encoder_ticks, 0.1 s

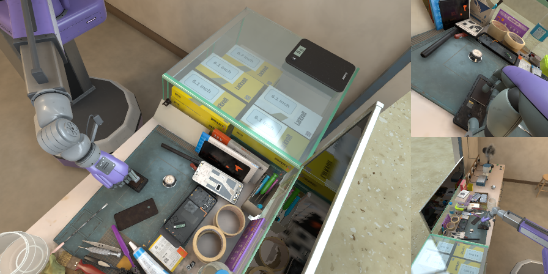R joints 30 86 132 29 -66 -40, 667 -244 781, -10 18 -98, 99 11 -8, 31, tips 16 14 108, 15 83 110, 7 37 86, -9 31 78, -18 32 70. Torso joints 529. Camera 955 -372 1498, -20 47 -86, 80 59 13
2392,3024,132,2379,1293,1593,31,16,14,108,15,83,110,7,37,86,-9,31,78,-18,32,70,529

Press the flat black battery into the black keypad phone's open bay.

2392,3038,140,2357,1308,1642,31,16,14,108,15,83,109,7,37,87,-9,31,78,-18,32,71,529
